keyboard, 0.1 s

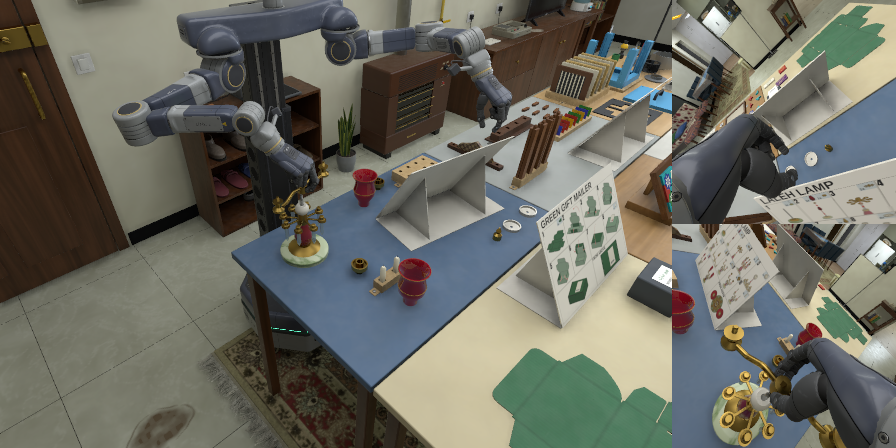R -96 669 1005, 4 99 12, 96 -1 -29, 19, tips 16 29 124, 24 62 125, 7 64 125, -10 43 55, -22 42 51. L 440 566 1158, 4 100 2, -69 1 73, 12, tips 15 -28 124, 15 -66 125, 6 -43 74, -10 -40 66, -21 -39 60. Base. Camera 917, 0 63 78, 100 0 0

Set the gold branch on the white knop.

R> f1 w1 x15
